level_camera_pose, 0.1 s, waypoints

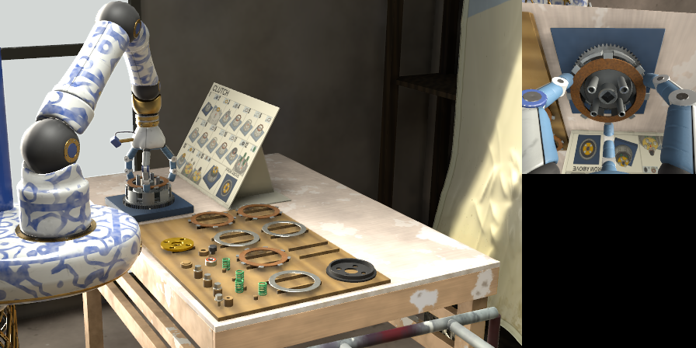R -289 627 2047, 1 100 0, 0 0 100, 108, tips 0 -63 147, 53 30 147, -53 30 147. Base. Camera 708, 0 29 96, 100 -1 0
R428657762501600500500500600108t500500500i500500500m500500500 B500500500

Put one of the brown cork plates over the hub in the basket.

R428657761501600500499500600093t500504501i494496500m506497501
